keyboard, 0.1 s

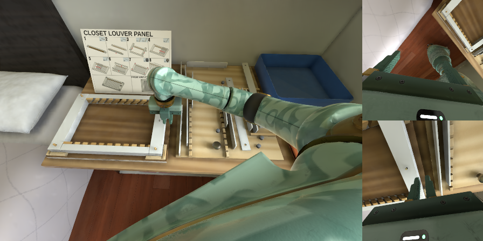R -55 512 344, -1 100 0, 100 1 -4, 14. L -523 146 33, 0 100 0, 88 0 47, 110. Base. Head -28 56. Camera 1393, 0 83 56, 100 0 0

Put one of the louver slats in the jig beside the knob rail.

R> d14 f2 s10
